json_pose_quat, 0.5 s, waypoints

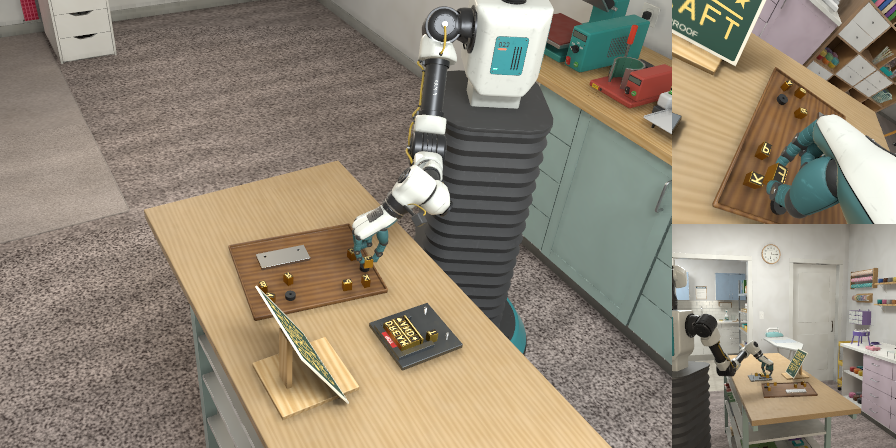R 540 -359 88, 1 1 -100, 24 -97 0, 8, tips 17 30 124, 17 61 125, 6 46 62, -10 43 56, -22 42 51. Base. Camera 1857 -443 1204, -79 0 -61, -3 100 4
{"arm": {"position": [0.540, -0.359, 0.088], "rotation": [0.002, -0.993, -0.120, -0.006], "gripper": 0.008, "thumb": [0.017, 0.030, 0.124], "index": [0.017, 0.061, 0.125], "middle": [0.006, 0.046, 0.062], "ring": [-0.010, 0.043, 0.056], "little": [-0.022, 0.042, 0.051]}, "base": [0.000, 0.000, 0.000]}

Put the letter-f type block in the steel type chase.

{"arm": {"position": [0.541, -0.360, 0.087], "gripper": 0.000, "thumb": [0.021, 0.058, 0.113], "index": [0.020, 0.035, 0.113], "little": [-0.021, 0.042, 0.051]}, "base": [0.046, -0.011, 0.177]}
